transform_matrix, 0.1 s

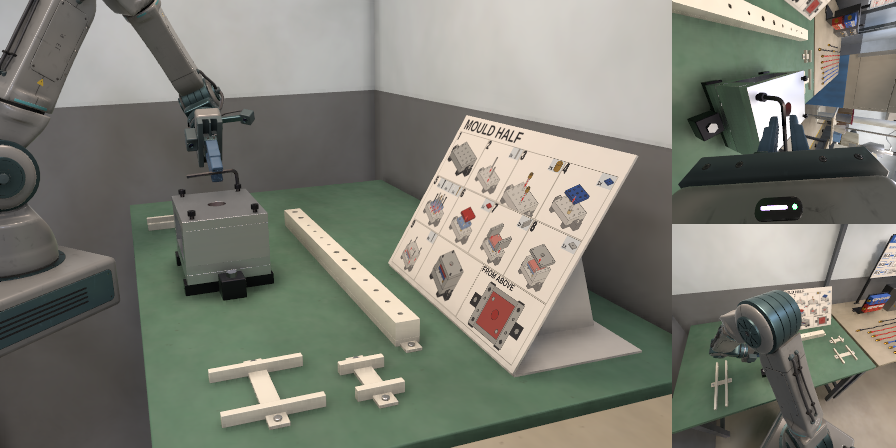R 358 -206 1020, -56 -64 -52, -35 -39 85, 15. Base. Camera -532 -1006 1263, 82 50 -29, 51 -86 -3
matrix: 0.751 -0.347 -0.562 0.358 -0.660 -0.387 -0.644 -0.206 0.006 0.854 -0.519 1.020; gripper: 0.015
base: 0.000 0.000 0.000

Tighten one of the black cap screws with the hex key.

matrix: 0.751 -0.347 -0.562 0.363 -0.660 -0.388 -0.643 -0.200 0.005 0.854 -0.520 1.025; gripper: 0.020
